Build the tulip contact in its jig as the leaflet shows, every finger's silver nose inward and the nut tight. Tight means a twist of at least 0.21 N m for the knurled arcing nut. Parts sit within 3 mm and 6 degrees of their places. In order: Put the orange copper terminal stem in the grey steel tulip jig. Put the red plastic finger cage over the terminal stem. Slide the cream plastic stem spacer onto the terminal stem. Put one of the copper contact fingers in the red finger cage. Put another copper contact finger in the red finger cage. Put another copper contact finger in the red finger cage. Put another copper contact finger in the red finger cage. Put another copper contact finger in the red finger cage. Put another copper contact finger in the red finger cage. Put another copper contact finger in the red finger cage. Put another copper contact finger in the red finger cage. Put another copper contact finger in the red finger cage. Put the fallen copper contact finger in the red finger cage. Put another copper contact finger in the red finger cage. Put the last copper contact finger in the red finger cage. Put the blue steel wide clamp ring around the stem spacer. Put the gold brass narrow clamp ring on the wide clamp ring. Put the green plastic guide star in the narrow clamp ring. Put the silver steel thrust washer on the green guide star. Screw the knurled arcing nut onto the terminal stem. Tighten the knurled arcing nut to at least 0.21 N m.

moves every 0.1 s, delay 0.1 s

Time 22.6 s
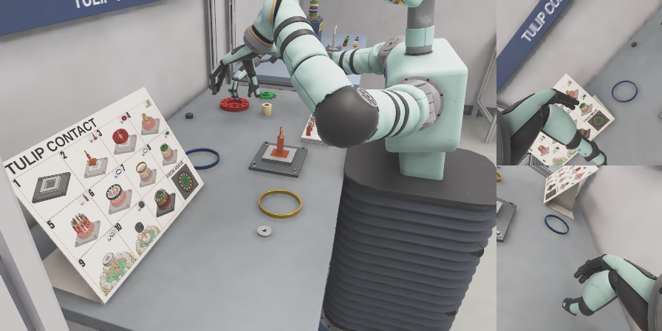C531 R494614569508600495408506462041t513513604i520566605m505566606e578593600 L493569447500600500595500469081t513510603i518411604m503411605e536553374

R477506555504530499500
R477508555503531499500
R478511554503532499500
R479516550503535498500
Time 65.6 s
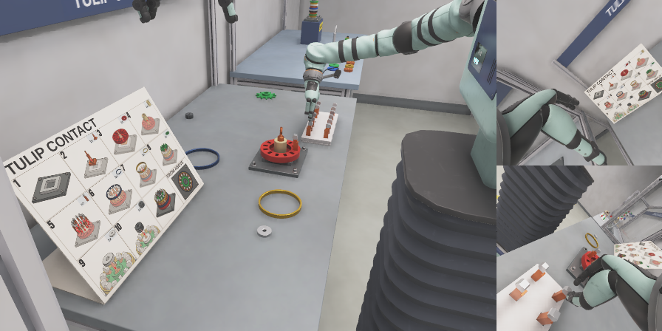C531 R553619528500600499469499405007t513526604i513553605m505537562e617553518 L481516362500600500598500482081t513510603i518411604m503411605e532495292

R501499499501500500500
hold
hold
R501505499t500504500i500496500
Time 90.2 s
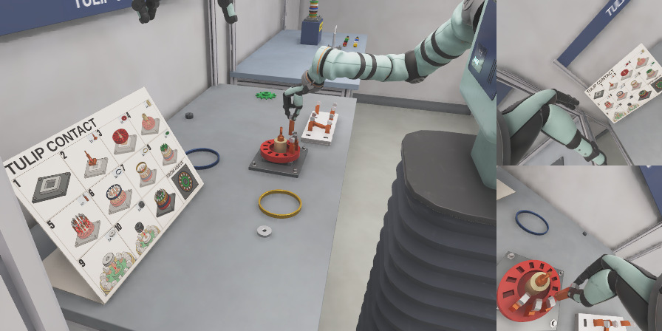C531 R533607500500600500432500573000t513531604i513548605m506537553e620571507 L481516361500600500598500482081t513510603i518411604m503411605e532495292

R501499500
hold
hold
R500505498503501500500
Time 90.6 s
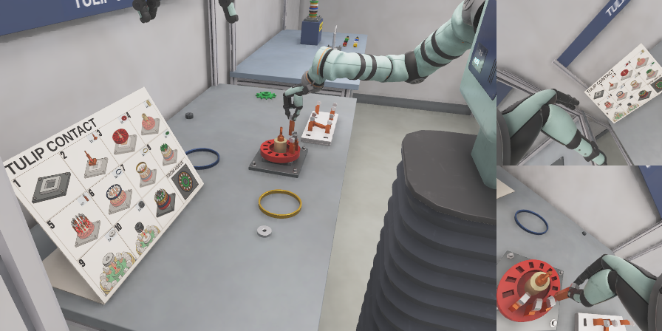C531 R533607500500600500432500573000t513531604i513548605m506537553e620571507 L481516362500600500598500482081t513510603i518411604m503411605e532495292

R500511497506503500500
R501511498
R501508500
R501505500
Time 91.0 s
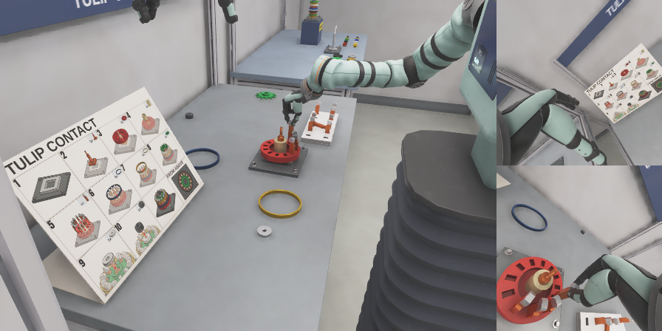C531 R533612500500600505434496575000t513531604i513548605m506537553e619574505 L481516361500600500598500482081t513510603i518411604m503411605e532495292

hold
hold
hold
R501500499
R501502499501500500500
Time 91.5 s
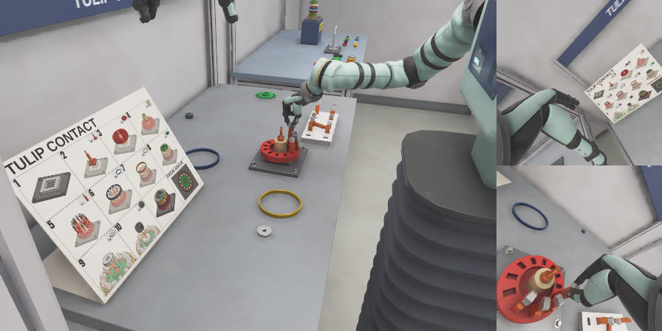C531 R533613500500600505434496575000t513531604i513548605m506537553e619574504 L481516362500600500598500482081t513510603i518411604m503411605e532495292

R501504499
R501504499
R501504500
R501504500
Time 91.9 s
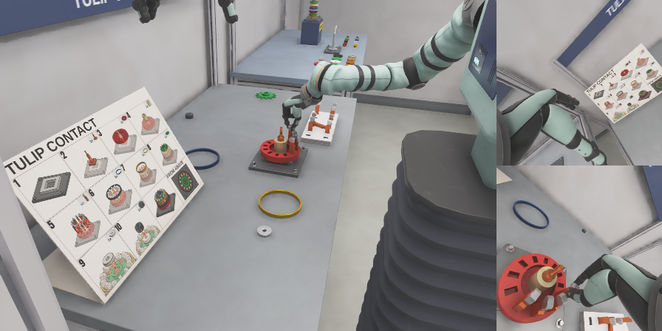C531 R533615500500600506434496575000t513531604i513548605m506537553e619575504 L481516361500600500598500482081t513510603i518411604m503411605e532495292

R501504499
R501504499
R501502500
hold
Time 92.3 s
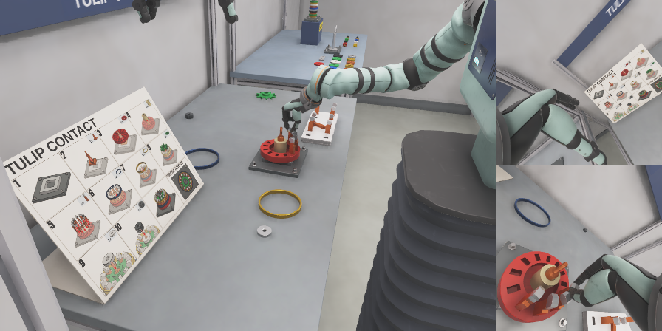C531 R533618500500600506434496575000t513531604i513548605m506537553e620575503 L481516362500600500598500482081t513510603i518411604m503411605e532495292

hold
R501499500t501504499i501496499
Rt499500500i500499500
Rt500499500i500501500
Rt500498500i500501500
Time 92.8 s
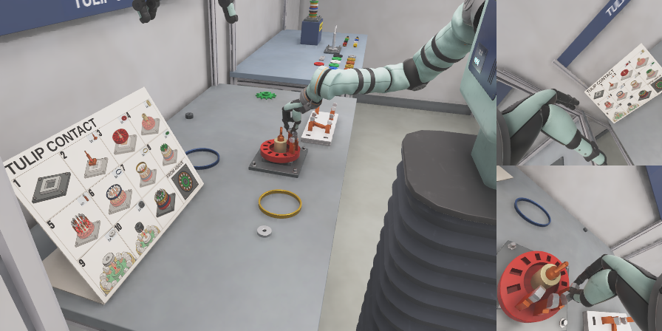C531 R533618500500600506434496575000t513530604i513549605m506537553e620575503 L481516361500600500598500482081t513510603i518411604m503411605e532495292

Rt500498500i499502500
Rt500498500
Ri500502500
Rt500498500i500501500
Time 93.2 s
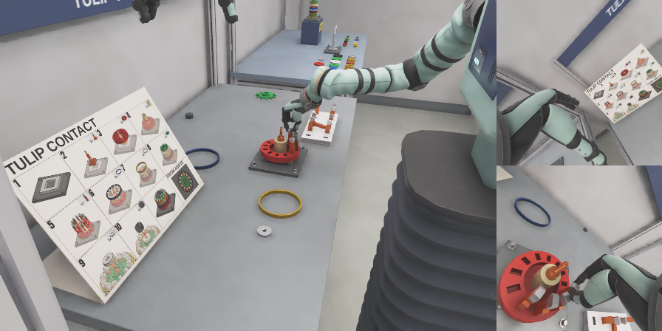C531 R533618500500600506434496575003t513529604i513551605m506537553e620575503 L481516362500600500598500482081t513510603i518411604m503411605e532495292

hold
Rt501498500
R502492500500501500500t501498500
R502481501500503500500
